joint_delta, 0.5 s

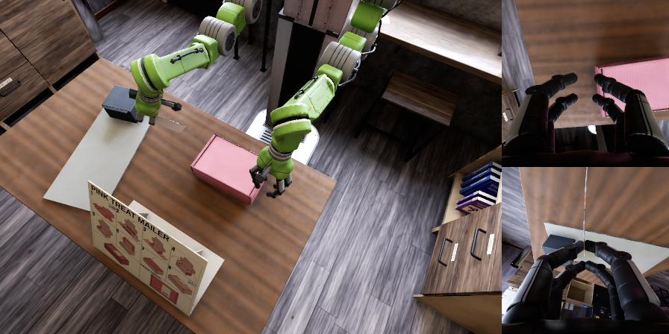R joints 0 14 59 40 34 -148 27, 582 -301 185, -3 -42 -91, 92 35 -19, 0, tips 18 -7 146, 18 4 146, -18 5 146, -18 -5 146. L joints -5 4 83 22 41 -119 125, 616 151 179, 21 -3 -98, -17 -99 0, 24, tips 18 20 147, 18 -20 147, -18 -20 146, -18 20 147. Torso joints 699. Base. Camera 913 230 880, -42 -19 -89, -47 88 3

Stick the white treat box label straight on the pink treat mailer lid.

R513323670563615589748500t500513494i500481490m500482490r500518490 L500500500500499501500501t500500500i500500500m500501500r500500499 B500500500
